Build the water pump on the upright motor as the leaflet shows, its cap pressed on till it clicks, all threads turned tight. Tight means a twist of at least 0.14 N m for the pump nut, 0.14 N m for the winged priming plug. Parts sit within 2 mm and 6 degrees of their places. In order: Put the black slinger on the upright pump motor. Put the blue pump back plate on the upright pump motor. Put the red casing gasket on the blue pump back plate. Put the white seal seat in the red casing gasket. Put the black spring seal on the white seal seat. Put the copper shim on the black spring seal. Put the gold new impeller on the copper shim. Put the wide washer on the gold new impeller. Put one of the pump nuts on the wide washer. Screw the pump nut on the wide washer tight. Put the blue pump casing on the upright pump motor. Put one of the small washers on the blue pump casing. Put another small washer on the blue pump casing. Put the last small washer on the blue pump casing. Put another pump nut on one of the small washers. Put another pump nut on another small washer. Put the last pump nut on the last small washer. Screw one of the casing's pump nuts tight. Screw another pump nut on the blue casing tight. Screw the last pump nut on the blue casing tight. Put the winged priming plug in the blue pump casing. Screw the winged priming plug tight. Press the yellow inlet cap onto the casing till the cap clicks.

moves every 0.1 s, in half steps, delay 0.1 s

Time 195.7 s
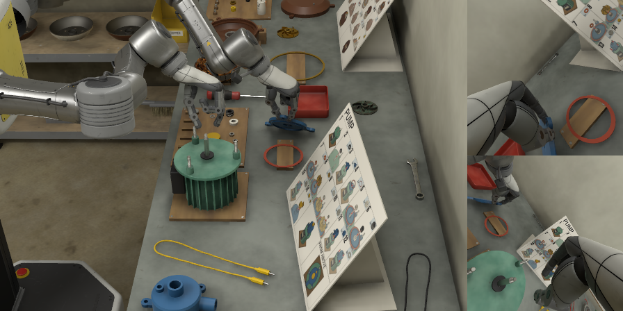C536 R472752627504595469599500511015t515529634i516572635m507547580r489543571e429692552 L520791690505600506404503527003t516463634i517436635m507451568r489454560e433710754

Lt505462481
Lt505462481
L498496500t505462481
Lt505462481
Lt505462481
L498492504t505462481
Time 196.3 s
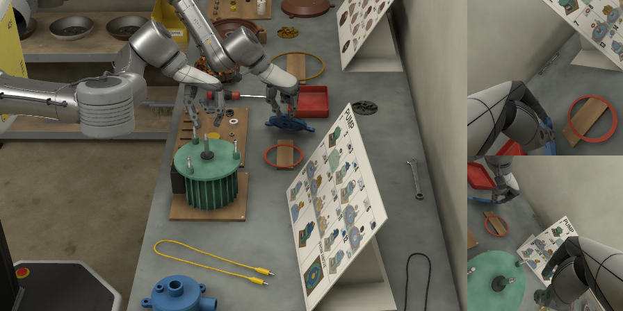C536 R472752627504595469599500511015t515529634i516572635m507547580r489543571e429692552 L520791691505600506404503527003t516463634i517436635m507451568r489454560e433710754

L500488512t505462481
L504482520t505462481
L504480526t505462481
L504482528t505462481e500486504
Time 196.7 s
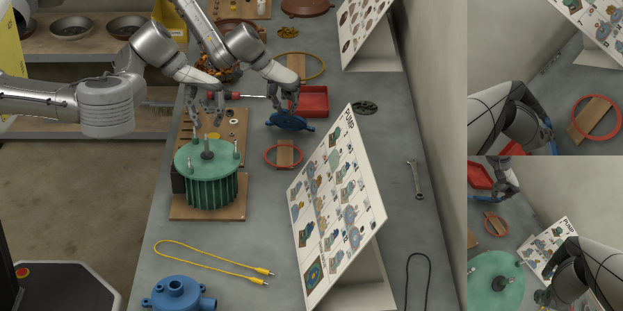C536 R472752627504595469599500511015t515529634i516572635m507547580r489543571e429692552 L521788695505600506404503527003t516463634i517436635m507451568r489454560e432708756

L504484528t505462481e498484504
L506484528t505462481
L506486528t505462481
L504488526t505462481
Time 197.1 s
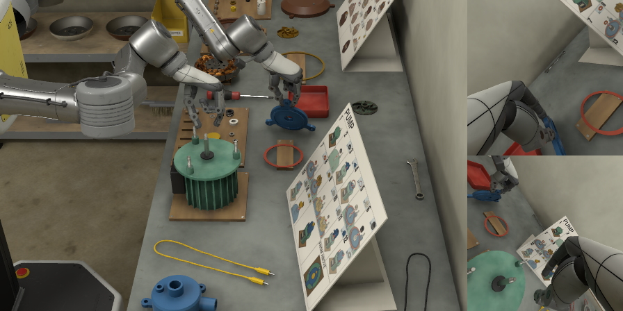C536 R472752627504595469599500511015t515529634i516572635m507547580r489543571e429692552 L523786701505600506404503527003t516463634i517436635m507451568r489454560e431705758

L504490524t505462481
L504490522t505462481
L502490520t505462481
L502488516t505462481
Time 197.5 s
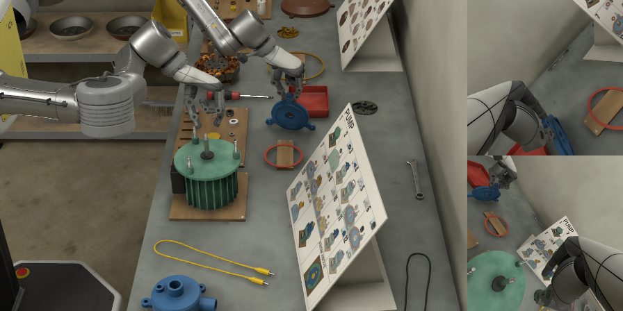C536 R472753627504595469599500511015t515529634i516572635m507547580r489543571e429692552 L524785706505600506404503527003t516463634i517436635m507451568r489454560e429704760

L500482512t505462481
L498476506t505461481
L494474502t505461481
L490480498500502500500t505461481
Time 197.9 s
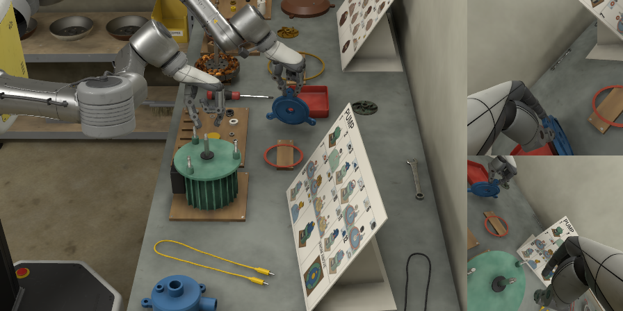C536 R472752627504595469599500511015t515529634i516572635m507547580r489543571e429692552 L524782707505600506404503527003t516463634i517436635m507451568r489454560e429702761

L484484492498504502500t505461481
L478488488496504502500t505461481
L474490484496504500500t505461481
L472492484498504500500t505461481
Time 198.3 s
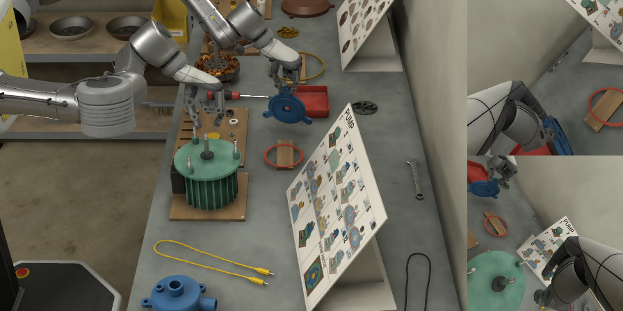C536 R472753627503595469599500511015t515529634i516572635m507547580r489543571e429692552 L521781705504600504405503530003t516463634i517436635m507451568r489454560e427701763

L472494484498504502500t505461481e498494502
L474496484496506502500t505461481e500496500
L474494484t505461481e500498500
L474492484496504500500t505461481e496500506
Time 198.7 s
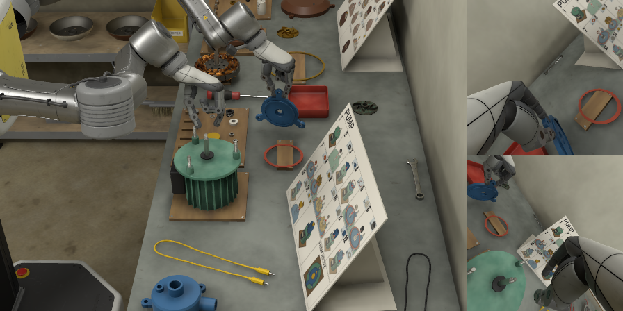C536 R472752627504595469599500511015t515529634i516572635m507547580r489543571e429692552 L516781702503600502406503533003t516463634i517436635m507451568r489454560e426700765

L474494486496504502500t505461481e496502506
L474494486496506502500t505461481e498498502
L474494484498506502500t505461481e498498502
L474494482498504500500t505461481e500500500
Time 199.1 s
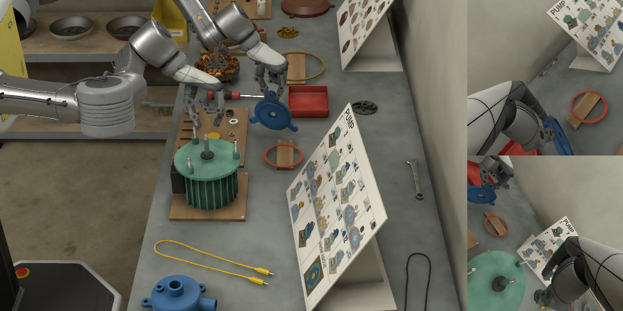C536 R472753627503595469599500511015t515529634i516572635m507547580r489543571e429693552 L510781700502600499407502536003t516463634i517436635m507451568r489454560e424700767

L474492484498504500500t505461481
L472494486496504502500t505461481
L476494486496504502500t505461481
L482494488498504502500t505461481
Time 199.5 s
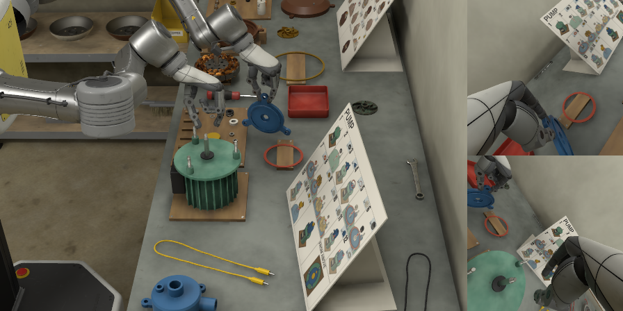C536 R472752627504595469599500511015t515529634i516572635m507547580r489543571e429692552 L506781697501600496408503538003t516463634i517436635m507451568r489454560e423700769

Lt505461481
Lt505461481
Lt505461481
Lt505461481
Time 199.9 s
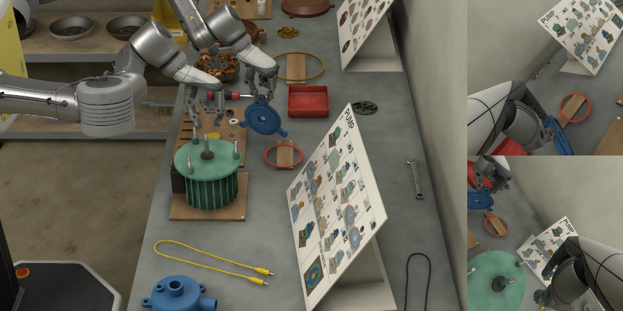C536 R472753627504595469599500511015t515529634i516572635m507547580r489543571e429692552 L505781696501600496408502540003t516463634i517436635m507451568r489454560e423700769

L496494496t505461481
L496498488t505461481
L496500484t505461481
L498502486t505461481
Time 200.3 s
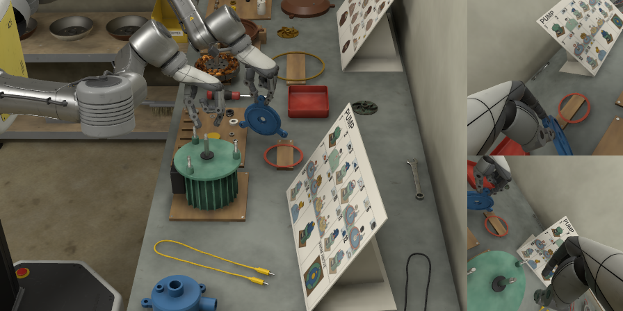C536 R472752627504595469599500511015t515529634i516572635m507547580r489543571e429692552 L505781694501600496408502540003t516463634i517436635m507451568r489454560e424701768

L498504490t505461481
L496506494t505461481
L496506498t505461481
L496504498t505461481
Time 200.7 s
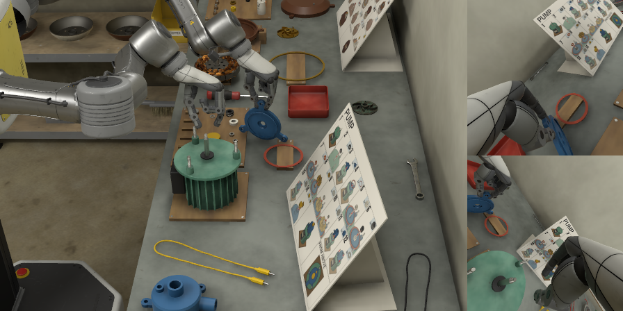C536 R472752627504595469599500511015t515529634i516572635m507547580r489543571e429692552 L504784693501600496408502539003t516463634i517436635m507451568r489454560e424703768

L498502498500500498500t505461480
Lt505461480
Lt505461480
Lt505461480
Lt505461480
Lt505461480
Lt505461480
L498498500t505461480
Lt505461480
L498498504t505461481
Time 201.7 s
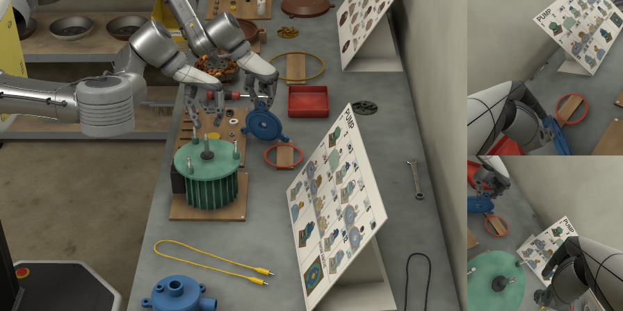C536 R472752627504595469599500511015t515529634i516572635m507547580r489543571e429692552 L505784693501600496408503540003t516463634i517436635m507451568r489454560e424704768

L500498506498500502500t505461480
L502498510t505461481
L502498512t505461480
L502498514498500502500t505461480
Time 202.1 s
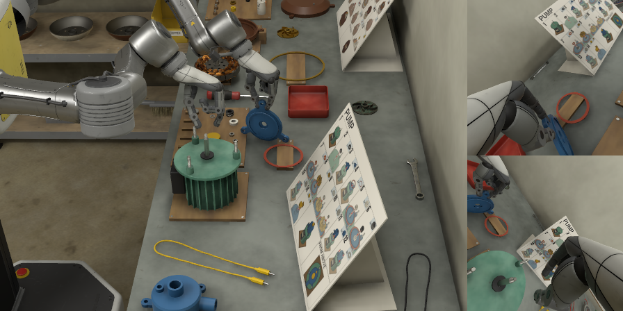C536 R472752627504595469599500511015t515529634i516572635m507547580r489543571e429692552 L506784696501600495408503540003t516463634i517436635m507451568r489454560e423703768

L504498518t505461481
L506498522498500502500t505462481
L506500522496500502500t505462481
L506502522t505462481
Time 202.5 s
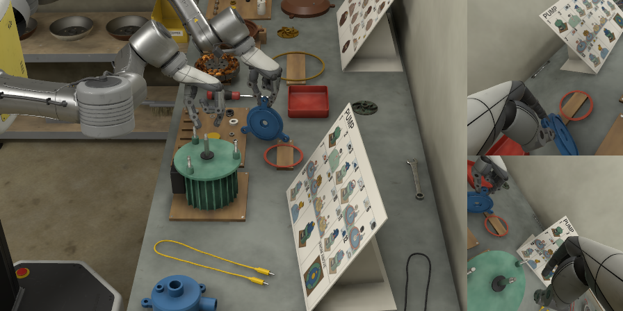C536 R472752627504595469599500511015t515529634i516572635m507547580r489543571e429692552 L507784700499600492408502540003t516463634i517436635m507451568r489454560e423702770

L506502522496500502500t505461481
Re500502500 L506504522t505462481e504494494
L506506522496500502500t505462481e504492494
L504506522t505462481e506496494
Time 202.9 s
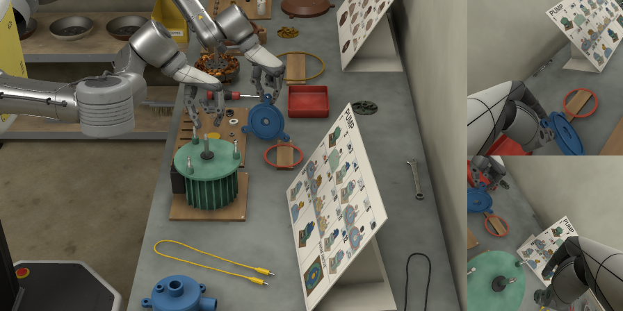C536 R472753627504595469599500511015t515529634i516572635m507547580r489543571e429692552 L509786705498599488408503540003t516463634i517436635m507451568r489454560e422701770

L504508522498500502500t505462481
L504510520496500502500t505462481
L504512520496500504500t505461480i508536480
L504512518t505462481
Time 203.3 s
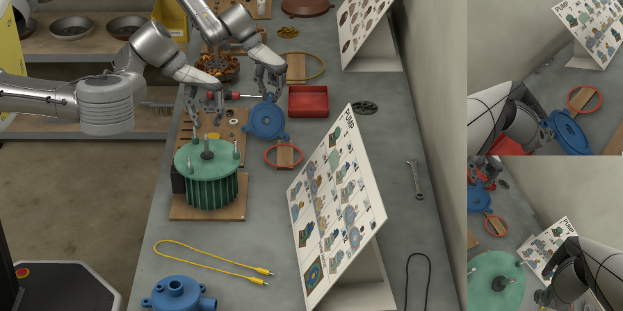C536 R472752627504595469599500511015t515529634i516572635m507547580r489543571e429691552 L511788709496599486408502540003t516463634i517436635m507451568r489454560e422700770

L504512518498500502500t505461481i508537480
L504512516496500502500t505461480
L504512516t505462481
L504512514498500502500t505461480
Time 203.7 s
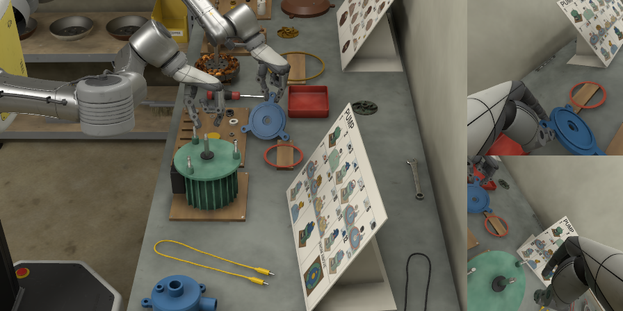C536 R472752627504595469599500511015t515529634i516572635m507547580r489543571e429691552 L512791713494598483408502540003t516463634i517436635m507451568r489454560e423700769

L504514514498500502500t505461481
L504516514496500502500t505461481
L504516514t505461480e510516490
L502516512498500502500t505461480e510518490
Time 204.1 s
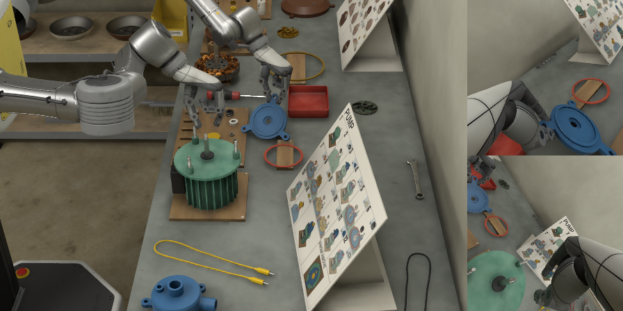C536 R472752627504595469599500511015t515529634i516572635m507547580r489543571e429691552 L514795716493598480408501540003t516463634i517436635m507451568r489454560e424702768

L502516510498500502500t505461480e508524490
L502516510496500502500t505461480
L502516508496500502500t505461480
L500520508498500502500t505461480
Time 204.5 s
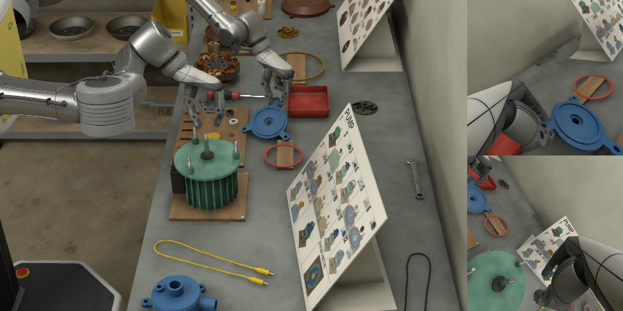C536 R472752627504595469599500511015t515529634i516572635m507547580r489543571e429692552 L515799719491597477408501540003t516463634i517436635m507451568r489454560e424708768

L500520508498500502500t505461480
L500518506498500502500t505461480
L500518506498500502500t505461480
L498516504498500500500t505461480
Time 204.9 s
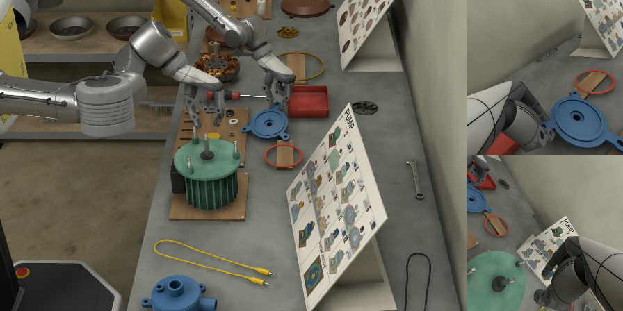C536 R472752627504595469599500511015t515529634i516572635m507547580r489543571e429692552 L516804721490596475408500540003t516463634i517436635m507451568r489454560e424714767

L498514502498500500500t505461480
L498508502498500502500t505461480
L498506500t505461480
L498504500500500500500t505461481
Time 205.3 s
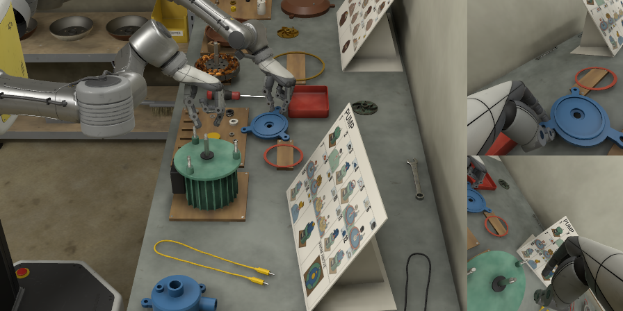C536 R472752627504595469599500511015t515529634i516572635m507547580r489543571e429692552 L516807721489596473408500540003t516463634i517436635m507451568r489454560e423718767

Lt505461480
L498498498500500500500t505461480
L498496498t505461480
Lt505461480
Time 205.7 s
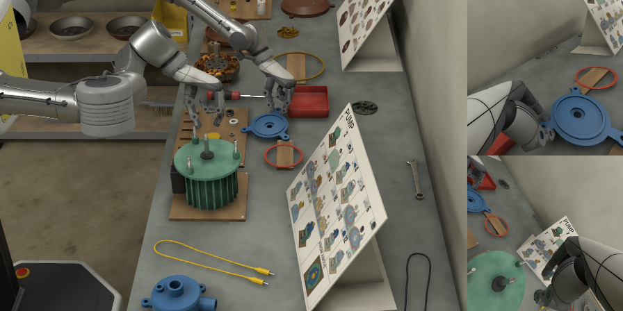C536 R472752627504595469599500511015t515529634i516572635m507547580r489543571e429692552 L516808721489596473408500540003t516463634i517436635m507451568r489454560e423719767

Lt505461480
Lt505461480
R500498508500502500500t500501500 Lt505461480
R508498524502504500500 Lt505461480
R519500546502510500500 Lt505461480
R529502568502516500500 Lt505461480
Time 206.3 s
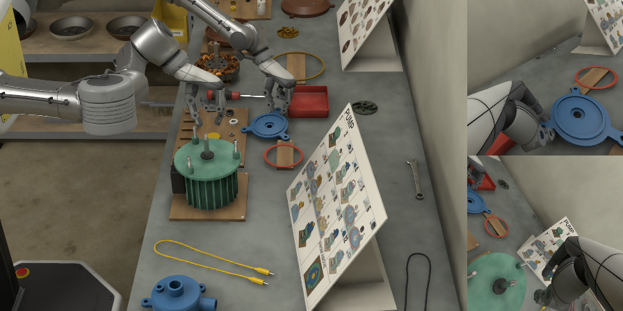C536 R473752631503595469600500509014t515529634i516572635m507547580r489543571e432693558 L516808721489596473408500540003t516463634i517436635m507451568r489454560e423719767

R535502581502518500500 Lt504461480
R535504587502518500500e528508606 Lt504461480
R535502585502518498500 Lt504461480
R535502585502520496500 Lt504461480
